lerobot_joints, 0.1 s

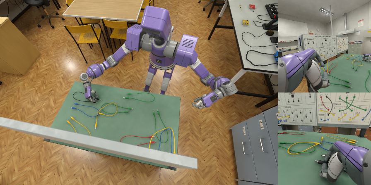R joints 45 40 12 67 83 -77 -28, 527 -381 0, 1 57 -82, 97 20 14, 1, tips 18 33 106, 19 56 107, 6 44 74, -10 40 66. L joints 18 44 52 118 104 -86 -1, 372 347 233, 21 -62 -75, -88 21 -42, 10, tips 18 -29 106, 17 -65 108, 6 -44 74, -10 -40 66. Torso joints 432. Base. Camera 825 204 1018, -43 -23 -87, -41 91 -4
{"right_j1.pos": 45.4, "right_j2.pos": 39.6, "right_j3.pos": 12.1, "right_j4.pos": 67.2, "right_j5.pos": 83.0, "right_j6.pos": -76.8, "right_j7.pos": -28.3, "right_grip.pos": 1, "right_thumb_x.pos": 17.6, "right_thumb_y.pos": 33.4, "right_thumb_z.pos": 106.0, "right_index_x.pos": 18.7, "right_index_y.pos": 55.9, "right_index_z.pos": 107.3, "right_middle_x.pos": 6.3, "right_middle_y.pos": 43.5, "right_middle_z.pos": 73.8, "right_ring_x.pos": -10.0, "right_ring_y.pos": 40.0, "right_ring_z.pos": 65.6, "left_j1.pos": 18.2, "left_j2.pos": 43.8, "left_j3.pos": 52.4, "left_j4.pos": 118.3, "left_j5.pos": 104.0, "left_j6.pos": -85.5, "left_j7.pos": -1.2, "left_grip.pos": 11, "left_thumb_x.pos": 17.6, "left_thumb_y.pos": -29.1, "left_thumb_z.pos": 106.4, "left_index_x.pos": 17.5, "left_index_y.pos": -64.8, "left_index_z.pos": 107.9, "left_middle_x.pos": 5.9, "left_middle_y.pos": -43.8, "left_middle_z.pos": 73.9, "left_ring_x.pos": -10.0, "left_ring_y.pos": -40.3, "left_ring_z.pos": 65.8, "t1.pos": 432.0, "forward.pos": 0.0, "left.pos": 0.0, "turn_left.pos": 0.0}

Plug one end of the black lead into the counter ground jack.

{"right_j1.pos": 45.3, "right_j2.pos": 39.8, "right_j3.pos": 12.0, "right_j4.pos": 68.3, "right_j5.pos": 82.9, "right_j6.pos": -77.1, "right_j7.pos": -27.0, "right_grip.pos": 0, "right_thumb_x.pos": 19.6, "right_thumb_y.pos": 49.4, "right_thumb_z.pos": 98.0, "right_index_x.pos": 21.7, "right_index_y.pos": 40.9, "right_index_z.pos": 99.3, "right_middle_x.pos": 6.3, "right_middle_y.pos": 43.5, "right_middle_z.pos": 71.1, "right_ring_x.pos": -10.0, "right_ring_y.pos": 40.0, "right_ring_z.pos": 62.7, "left_j1.pos": 18.2, "left_j2.pos": 43.8, "left_j3.pos": 52.4, "left_j4.pos": 118.3, "left_j5.pos": 104.0, "left_j6.pos": -85.6, "left_j7.pos": -1.3, "left_grip.pos": 11, "left_thumb_x.pos": 17.6, "left_thumb_y.pos": -28.8, "left_thumb_z.pos": 106.6, "left_index_x.pos": 17.4, "left_index_y.pos": -64.2, "left_index_z.pos": 107.7, "left_middle_x.pos": 6.2, "left_middle_y.pos": -43.4, "left_middle_z.pos": 73.9, "left_ring_x.pos": -10.0, "left_ring_y.pos": -40.2, "left_ring_z.pos": 65.8, "t1.pos": 431.8, "forward.pos": 0.2, "left.pos": 0.0, "turn_left.pos": 0.0}
